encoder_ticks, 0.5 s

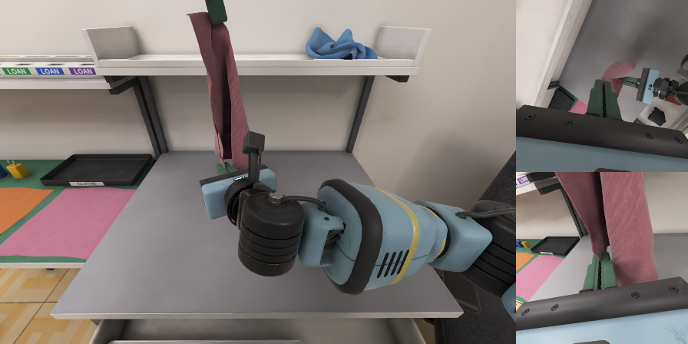R joints 114 17 -81 116 7 -77 77, 586 67 296, 90 39 -22, 40 -92 0, 2. L joints 153 7 -58 61 79 -113 -21, 587 53 546, 43 -12 -89, -88 -29 -38, 2. Torso joints 263. Base. Head 0 36. Camera 244 0 537, 81 0 -59, 0 -100 0
3346,2238,1121,3362,2133,1176,2921,2,3784,2133,1387,2743,2948,764,1810,2,263,0,0,2048,2047,2457

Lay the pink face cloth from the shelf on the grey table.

3357,2318,1133,3408,2220,1293,2863,0,3784,2150,1380,2724,2997,771,1974,1,263,0,0,2048,2047,2458
